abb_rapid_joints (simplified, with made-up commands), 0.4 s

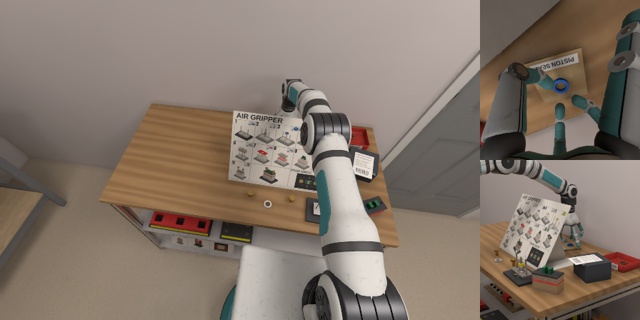R joints -9 76 43 0 60 6, 786 117 37, 3 0 -100, 100 5 3, 40, tips 0 -28 133, 113 -36 129, 17 23 132, -16 22 133, -107 -35 134. Torso joints 782. Base. Camera 15 199 867, 56 9 -82, 16 -99 0
MoveAbsJ [-9.1,75.7,42.8,-0.3,59.6,6.2], v10, fine, tool0;
g_MoveTo 39.9;
Set_thumb [0.0,-28.0,132.7];
Set_index [112.9,-36.4,129.2];
Set_middle [16.6,22.6,132.3];
Set_ring [-16.3,22.5,132.9];
Set_little [-107.2,-34.6,134.3];
Set_torso [782.1];
Set_base [0.0,0.0,0.0];

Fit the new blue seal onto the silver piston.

MoveAbsJ [-9.2,80.3,38.2,-0.3,59.6,6.3], v80, fine, tool0;
g_MoveTo 39.8;
Set_index [113.0,-36.4,129.4];
Set_middle [16.4,22.4,132.2];
Set_ring [-16.3,22.1,132.8];
Set_little [-111.3,-35.8,130.3];
Set_base [0.0,0.1,0.0];
